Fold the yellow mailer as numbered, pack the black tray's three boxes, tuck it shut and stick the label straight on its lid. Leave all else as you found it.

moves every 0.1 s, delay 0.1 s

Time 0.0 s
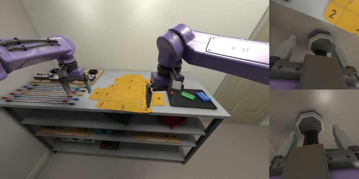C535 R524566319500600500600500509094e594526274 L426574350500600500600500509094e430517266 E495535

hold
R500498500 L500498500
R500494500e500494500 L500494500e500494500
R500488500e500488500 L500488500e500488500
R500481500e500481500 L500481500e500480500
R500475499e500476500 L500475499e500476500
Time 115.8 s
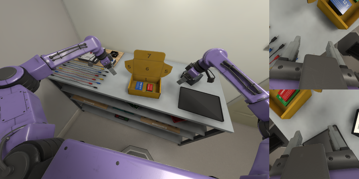C553 R576615362474594523568500573070e613577273 L461615385532594512536500407070e398562310 E513553

R491498554e453494541 L527498546
R473498540e457493534 L540498527
R457497525e463496525 L550497508
R448497514e469496520 L554497495
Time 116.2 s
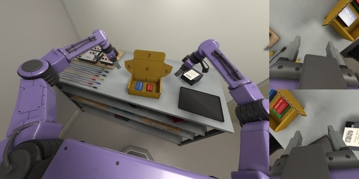C553 R572615378474594522568501573070e598575284 L471615397532594511535499406070e414562317 E513553

R449498510e473499515 L551498491
R462500505e484500508 L536500492
R477501500501501500460 L520501493501499500460
R489500494501502499460 L508500491501498500460
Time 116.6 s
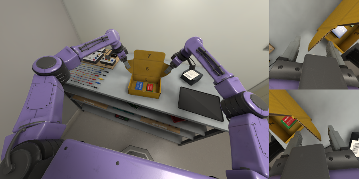C553 R557614381475594523568501573070e592575288 L486614395532594512536499407070e421561320 E513553

R493499489500504500460 L504499487500496500460
R493499488500507500463 L502498486500493500460e489498497
R493499490500509500500 L502499488500491500500
R495500494500508500500 L502500493500493500500
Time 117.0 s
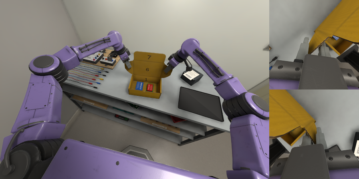C553 R554614379476594525572500569006e595575287 L488614391531594514540500408007e417560319 E513553

L500500497
hold
hold
hold
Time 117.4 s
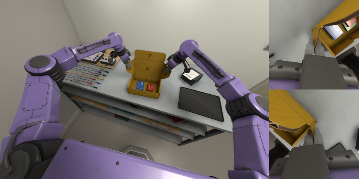C553 R553614377478594526576500565006e596575286 L488614390530594516545500411006e416559318 E513553

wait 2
R498500498501507500500 L501500499500492500500
R496500496501515500500 L501500498500486499500
R495500495501521500500 L502500496501480499500
R495500495501522500500e505496496 L503500494501479499500
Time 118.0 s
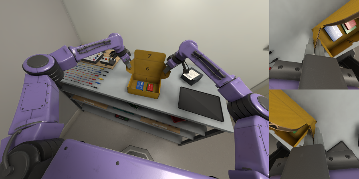C553 R552614376483594530585499552006e598574285 L489614389528594521558501419006e415558317 E513553

R495500496502523500500e505497496 L503500493501479499500
R495501496502523500500e503497498 L503500493501479499500
R495501496503523500500e503497499 L504500493501479499500
R494501496503523501500e501495500 L504500493501479499500
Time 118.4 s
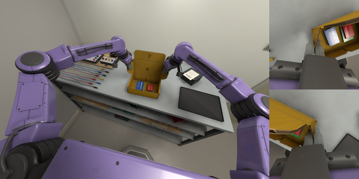C553 R550614375490593535595498531006e599573285 L490614387524593528574502433006e414554316 E513553

R494501497503523501500 L505500494502479499500
R494501497503523501500 L505500494502479498500e504490498
R494501497504522500500 L505501494502479498500
R494501497504522500500 L505501494503479497500
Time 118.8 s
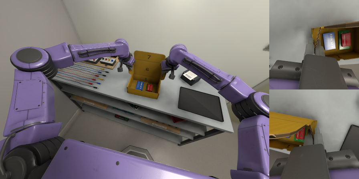C553 R548614374501592540600499502006e598570285 L492615385517591537590502456006e416550315 E513553

R494501497505522500500 L505501493503479497500
R494502497506522501500 L505502493504479496500
R494503495509521501500e498496501 L505503492506481496500
R494504493511519500500e500499500 L504504491508482495500
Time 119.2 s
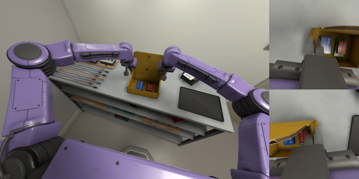C553 R546615373509589544598500480006e596568286 L493615383511589545597500475006e419545315 E513553

R494506491514516499500 L502506489511485494500e500491496
R495507490517513499500 L501507488514488494500e497495497
R495509489519510498500 L499509487516491493500
R496510488521507497500 L498511487518494493500
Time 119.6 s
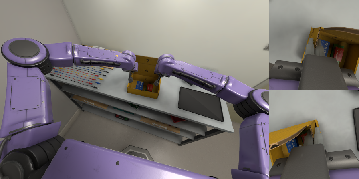C553 R544617369519578559593505463006e598568285 L493618379509577563599496491006e418543313 E513553

R497512487521503496500 L497513487519497494500
R498513487522500495500 L497513487520499495500
R499514488522499494500e508515495 L497514488520501495500e497507503
R499515488522498493500e506518496 L497515489520502496500e493520506
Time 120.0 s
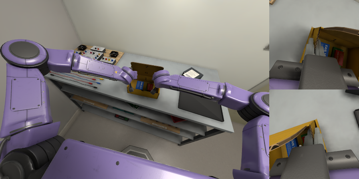C553 R543621366523563574593508464006e601571283 L493622376512562578599493490006e417545314 E513553

R499516489521497492500e503520497 L496516491520503497500e495517506
R499515490520496492500 L496515492519504498500e495529508
R500511494514497494500 L497511495513503499500
L499506497
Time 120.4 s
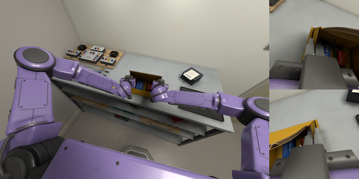C553 R542625362524542587595508470006e602576282 L492627373518541589598493484006e416553316 E513553

hold
L500501499500500499500
hold
hold
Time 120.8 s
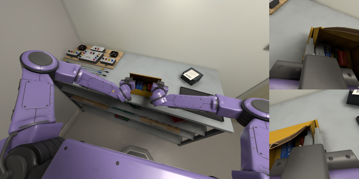C553 R542626362524541588595507470006e602577282 L492627373518540590598493484006e415554317 E513553

R500501500
R501501500501501500522 L500500500499500500500
R502501499
R500497492498498499500 L500499500
R497491478492492498500
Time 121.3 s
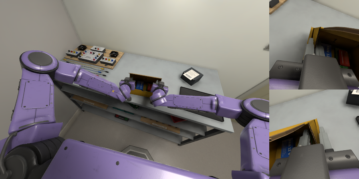C553 R543626361524541588595507470028e602577282 L492628373518542589598493484006e415554316 E513553

R493485466487488498500
R490482460484486498500
R487482461482487499500
R485482466481490500500e511480489
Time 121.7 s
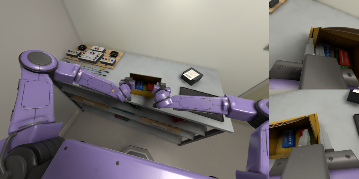C553 R540621350513555583599501484028e609569277 L492627373518541589598493484006e415554317 E513553

R483481472480494503500e503481495
R482479478479498505500
R480477483480501508500
R480474488481504510500
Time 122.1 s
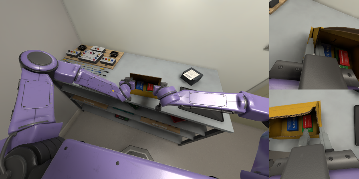C553 R534614341506573568599503488028e609562276 L492627373518541589598493484006e415554317 E513553

R480470493482506512500
R481466497482507512500
R481461502481505512472e485482507
R481456509481502511500e482484509
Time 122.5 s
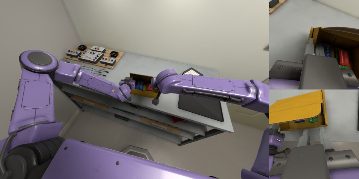C553 R529605340501584554597511480025e604555278 L492627373518541589598493484006e415554317 E513553

R483460520480499511500e478490513
R487471534481497510500e474499518
R490493540483496509500
R492518539488497507500
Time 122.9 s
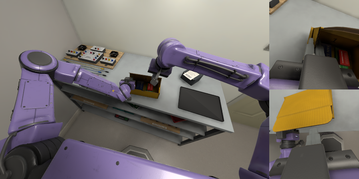C553 R523593349489594531596519477000e596553283 L492627373518541589598493484006e415554317 E513553

R495528529
R497523517
R499511507500500501500 L500499500501500499522
R500504501500500500500 L499499500
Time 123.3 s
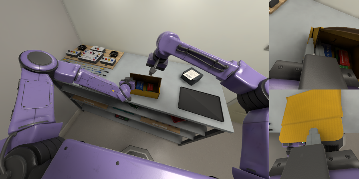C553 R522600356485596525595521478000e591557287 L492627373518542589598493484009e415554316 E513553

L496497492498503501500
L492492479494507505500
L489487468490512508500
L486485464487514508500
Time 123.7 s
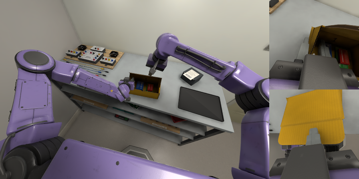C553 R522600357485596525595521478000e591558287 L490626369521545587598495480028e410550313 E513553

R499504495 L481489470484513507500
R497512489e506506498 L476494482482510505500
R496521484e509509497 L475499496481509504500
R496525481e510511497 L478503508480508505500
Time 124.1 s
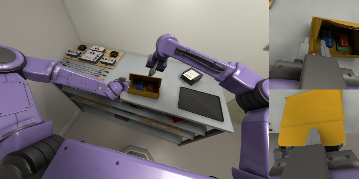C553 R521602355485596525595521478000e593559287 L483623360528562574594498467028e399542303 E513553

R496527481e510513497 L485504517481509507500
R496528481 L494503524483510509500
R497530483 L504501528485512510472
R498531484 L513500531488514509500e541484513
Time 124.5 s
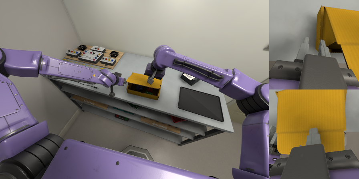C553 R520611349485596525595521478000e596563286 L478625366529578555590497457027e407531301 E513553

R498531486 L521499531489516507500e525510521
R497532487 L528501528489518504500
R497532489 L530502526489519503500
R497533491e502517500 L531503524490520503500
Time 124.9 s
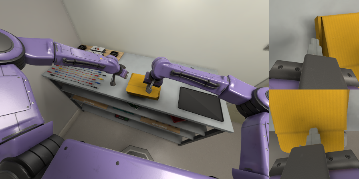C553 R519622344485596525595521477000e598567285 L485625376530587539581498442000e413537309 E513553

R498527493 L531503523492521504500
R499517496 L530504522495521506500
L527505521498521507500
L525506520500521508500
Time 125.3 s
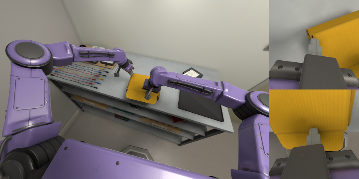C553 R518630342485596525595521477000e598571285 L496626385532592522563497423000e423548317 E513553

L524507520501521508500
L525507521501520509500
L521506517501517507500
hold
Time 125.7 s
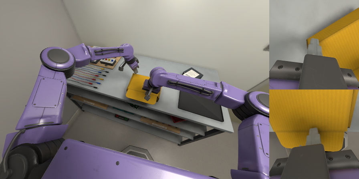C553 R518630342485596525595521477000e598571285 L505629392527595515543502410000e437556321 E513553

L505501504501504502500
hold
hold
hold
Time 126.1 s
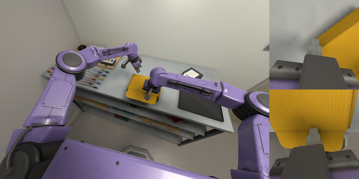C553 R518630342485596525595521477000e598571285 L506629393526595515540503408000e439558322 E513553

hold
L506494492500507500500
L511490483500512500500
L510497480500512500500e492498499
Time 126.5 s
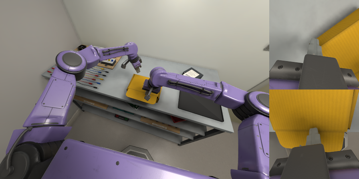C553 R518630342485596525595521477000e598571285 L507628391527595514536503407000e439557321 E513553

L506509483
L503519492
L503522501
L502522506
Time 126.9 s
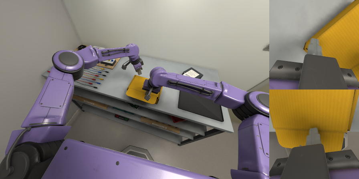C553 R518630342485596525595521477000e598571285 L509631387528595512529503404000e438558322 E513553

L502521506
L501514504
hold
L500508501
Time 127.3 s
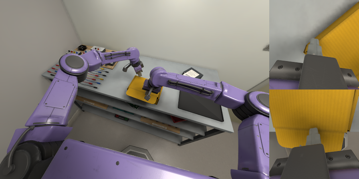C553 R518630342485596525595521477000e598571286 L510635389528595512529504404000e440561323 E513553

hold
hold
R498499496499503499500 L500499501
R496498491498506498500 L501492500
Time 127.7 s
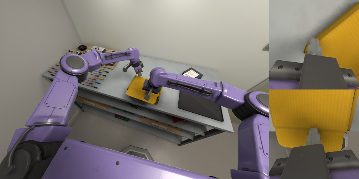C553 R518630342485596525595521477000e598571286 L510635389528595512529504404000e440561323 E513553

R494497486497509497500 L504490495500503500500
R492496483497509497500 L506492490501506500500
R492495482497510497500 L505503489
R492497483497509497500 L503514493
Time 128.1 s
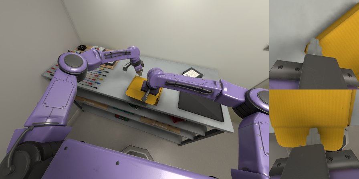C553 R516629337490597523593517468000e595566286 L511633386528595511525504403000e439559322 E513553

R493508485e492498504 L501515498500501500500
R493520488e494509504
R491530491499501500500e493516505 L500509501
R489533496e491518506
